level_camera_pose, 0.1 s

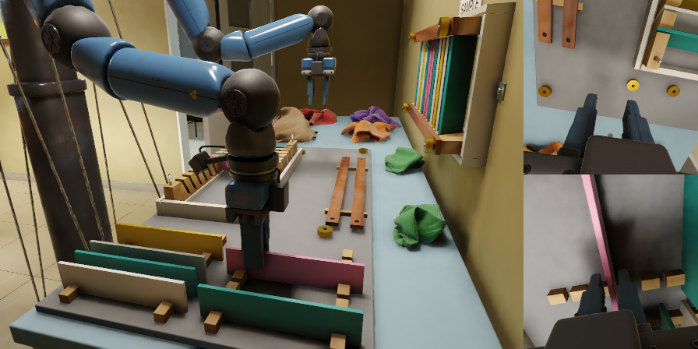R -16 275 443, 0 100 0, -28 0 -96, 18. L 166 134 1063, 0 100 0, -96 0 28, 32. Base. Camera 328, -1 32 95, 100 3 0
R496569361500600500472500404018 L541534516500600500404500528032 B500500500

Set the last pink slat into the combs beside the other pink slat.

R496569361500600500472500404000
